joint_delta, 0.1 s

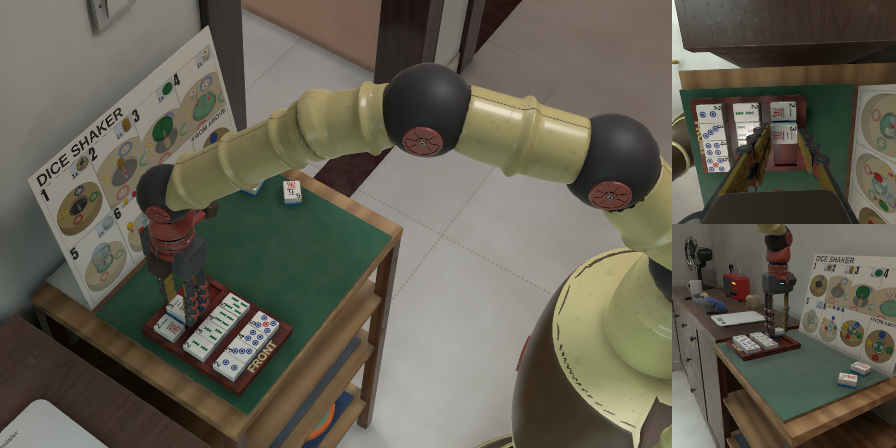R joints -15 45 24 61 0 49 -66, 733 196 64, 0 0 -100, 99 -15 0, 41. Torso joints 252. Camera 197 887 1396, 23 -56 -79, -90 -42 4

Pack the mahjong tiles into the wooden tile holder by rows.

R500504501498500496500494
